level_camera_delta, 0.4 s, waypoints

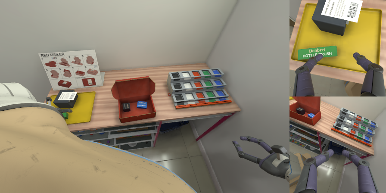R 405 487 130, -22 62 76, 88 -20 42, 22, tips 0 -19 146, 0 19 147. L -549 651 354, -18 88 43, 95 3 31, 82, tips 0 50 146, 0 -49 147. Base. Head 31 53. Camera 1615, 0 80 61, 100 0 0

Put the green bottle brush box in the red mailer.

R499500500500500500501t500500500i500501500 L420506489505492498501t500500500i500500500 B500500500
